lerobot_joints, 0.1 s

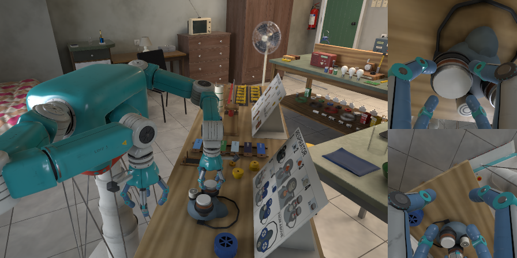R joints 64 85 -54 132 98 -89 -49, 337 -317 227, -1 1 -100, -37 93 1, 58, tips 0 -36 123, 36 0 123, 0 36 123, -36 0 123. L joints 80 14 -76 74 -99 83 45, 447 -25 94, -2 -2 -100, 87 -50 -1, 58, tips 0 36 123, 35 0 123, 0 -36 123, -36 0 123. Torso joints 455. Base. Camera 612 -805 707, -25 86 -44, 96 27 -2
{"right_j1.pos": 64.3, "right_j2.pos": 84.7, "right_j3.pos": -54.0, "right_j4.pos": 131.7, "right_j5.pos": 98.3, "right_j6.pos": -89.5, "right_j7.pos": -49.4, "right_grip.pos": 46, "right_thumb_x.pos": 0.0, "right_thumb_y.pos": -35.8, "right_thumb_z.pos": 123.0, "right_index_x.pos": 36.1, "right_index_y.pos": 0.0, "right_index_z.pos": 122.8, "right_middle_x.pos": 0.0, "right_middle_y.pos": 36.0, "right_middle_z.pos": 123.0, "right_ring_x.pos": -36.1, "right_ring_y.pos": 0.0, "right_ring_z.pos": 122.9, "left_j1.pos": 80.2, "left_j2.pos": 14.0, "left_j3.pos": -76.4, "left_j4.pos": 74.4, "left_j5.pos": -99.2, "left_j6.pos": 83.1, "left_j7.pos": 45.3, "left_grip.pos": 46, "left_thumb_x.pos": 0.0, "left_thumb_y.pos": 35.7, "left_thumb_z.pos": 122.7, "left_index_x.pos": 35.5, "left_index_y.pos": 0.0, "left_index_z.pos": 122.5, "left_middle_x.pos": 0.0, "left_middle_y.pos": -36.1, "left_middle_z.pos": 122.8, "left_ring_x.pos": -35.8, "left_ring_y.pos": 0.0, "left_ring_z.pos": 123.0, "t1.pos": 454.9, "forward.pos": 0.0, "left.pos": 0.0, "turn_left.pos": 0.0}

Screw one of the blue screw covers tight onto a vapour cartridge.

{"right_j1.pos": 64.3, "right_j2.pos": 82.3, "right_j3.pos": -54.8, "right_j4.pos": 129.7, "right_j5.pos": 96.8, "right_j6.pos": -89.8, "right_j7.pos": -50.9, "right_grip.pos": 54, "right_thumb_x.pos": 0.0, "right_thumb_y.pos": -42.8, "right_thumb_z.pos": 123.0, "right_index_x.pos": 43.1, "right_index_y.pos": 0.0, "right_index_z.pos": 122.8, "right_middle_x.pos": 0.0, "right_middle_y.pos": 43.0, "right_middle_z.pos": 123.0, "right_ring_x.pos": -43.1, "right_ring_y.pos": 0.0, "right_ring_z.pos": 122.9, "left_j1.pos": 81.3, "left_j2.pos": 14.6, "left_j3.pos": -75.5, "left_j4.pos": 75.2, "left_j5.pos": -98.2, "left_j6.pos": 84.3, "left_j7.pos": 45.7, "left_grip.pos": 46, "left_thumb_x.pos": 0.0, "left_thumb_y.pos": 35.8, "left_thumb_z.pos": 122.6, "left_index_x.pos": 35.2, "left_index_y.pos": 0.0, "left_index_z.pos": 122.5, "left_middle_x.pos": 0.0, "left_middle_y.pos": -37.0, "left_middle_z.pos": 122.6, "left_ring_x.pos": -35.3, "left_ring_y.pos": 0.0, "left_ring_z.pos": 122.9, "t1.pos": 454.9, "forward.pos": 0.0, "left.pos": 0.0, "turn_left.pos": 0.0}
